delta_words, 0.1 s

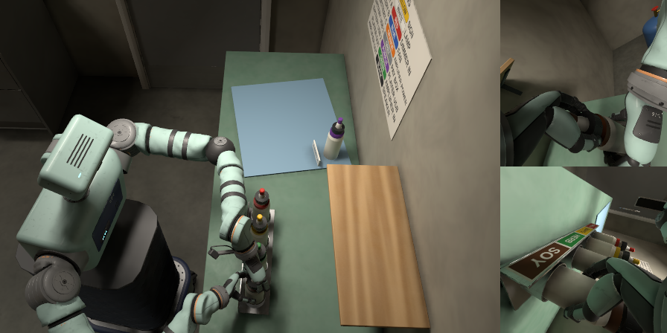R 15 1210 364, 84 53 -7, 9 0 100, 50, tips 13 8 105, 18 70 105, 4 70 105. L 18 1130 362, 0 100 1, -63 -1 77, 36, tips 14 -14 104, 20 -62 105, 5 -63 105. Base. Camera 1306, 0 83 55, 100 0 0

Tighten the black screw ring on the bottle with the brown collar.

R right 0 close 15t504537490i499477495m500486497 L right 1 down 1 cw 27 tipleft 1 close 15t501475493i499514497m500513496 B500500500
